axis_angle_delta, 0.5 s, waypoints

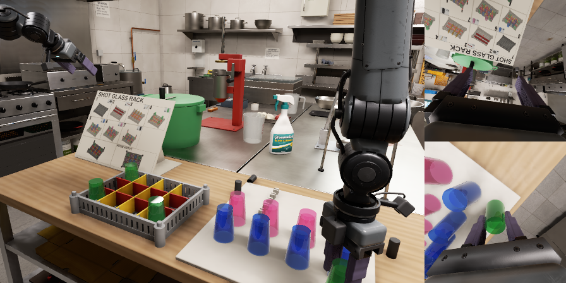R 76 -611 929, 0 0 -100, -76 -65 0, 42. L 423 309 1216, 77 0 -64, 0 100 0, 94. Base. Camera -406 -550 1307, 88 36 -31, 38 -92 3

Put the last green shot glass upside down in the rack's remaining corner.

right position: 1.5 3.1 8.2; rotation: -0.77 -0.34 -0.54 0.1; gripper: 2.8
left position: 0.0 0.0 0.0
base: 0.0 0.0 0.0
